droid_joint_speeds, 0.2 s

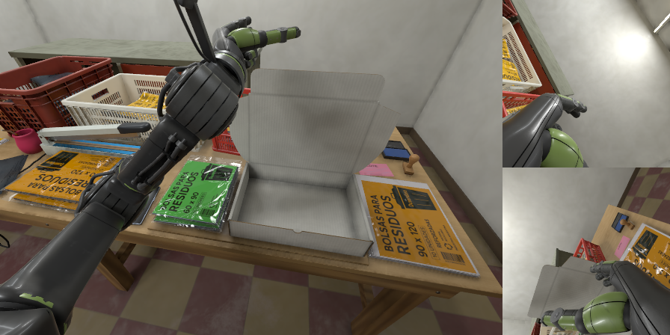R joints 3 34 58 125 96 -83 87, 364 -372 1124, 44 89 15, 86 -37 -36, 89, tips 55 15 123, 23 120 118, 4 119 123, -13 113 119, -29 105 102. L joints 69 20 -40 123 -2 -86 141, 540 62 1287, 74 -65 17, -66 -75 2, 96, tips 15 12 123, 23 -106 124, 6 -106 125, -10 -41 66, -21 -39 60. Torso joints 367. Base. Head 10 40. Camera 105 13 1345, 75 13 -64, 17 -99 0

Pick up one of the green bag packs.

[0.00, 0.00, 0.00, 0.00, 0.00, 0.00, 0.00, 0.63, -0.052, 0.234, -0.145, 0.007, 0.039, -0.038, 0.002, 0.083, -0.055, -0.011, 0.070, -0.050, -0.034, 0.052, -0.050, 0.00, 0.00, 0.00, 0.00, 0.00, 0.00, 0.00, 0.00, 0.000, 0.000, 0.000, 0.000, 0.000, 0.000, 0.000, 0.000, 0.000, 0.000, 0.000, 0.000, 0.000, 0.000, 0.000, 0.000, 0.000, 0.000, 0.00, 0.00, 0.00]
